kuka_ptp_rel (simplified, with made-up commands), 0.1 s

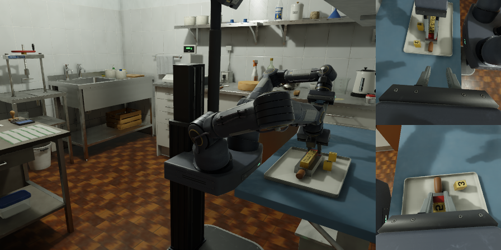R joints 14 60 64 110 117 -40 -10, 387 114 50, 2 62 -79, 100 -2 1, 27. L joints 91 47 106 103 150 -88 -71, 348 291 150, -1 -58 -81, -100 1 0, 39. Torso joints 453. Base. Camera 569 -1057 456, -55 79 -27, 82 57 0

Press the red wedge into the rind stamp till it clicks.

R: PTP_REL {A1 0.05, A2 -0.28, A3 0.47, A4 -0.09, A5 0.47, A6 -0.42, A7 -0.15}
R: GRIP(0.3)
